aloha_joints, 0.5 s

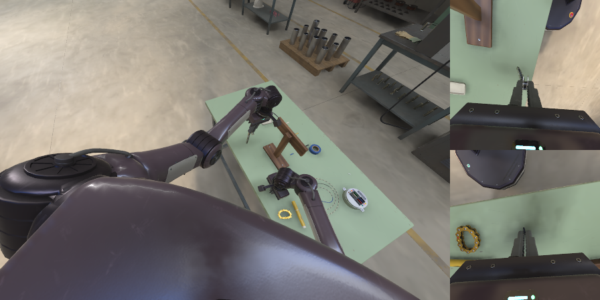R joints 7 14 -28 82 -54 -74 126, 406 -116 16, 4 -4 -100, 72 69 0, 3. L joints 46 -9 -11 44 -36 -102 103, 605 89 182, -11 19 -98, -79 58 20, 9. Torso joints 945. Base. Camera 119 26 789, 46 20 -86, 40 -92 0
[0.810, -0.151, -0.195, 0.765, -0.629, -1.775, 1.801, 0.09, 0.121, 0.247, -0.482, 1.433, -0.938, -1.293, 2.197, 0.03, 0.945, 0.000, 0.000, 0.000]

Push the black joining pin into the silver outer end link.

[0.826, -0.153, -0.168, 0.740, -0.642, -1.770, 1.763, 0.00, 0.180, 0.622, -0.868, 1.823, -0.544, -1.064, 2.046, 0.00, 0.945, 0.000, 0.000, 0.000]
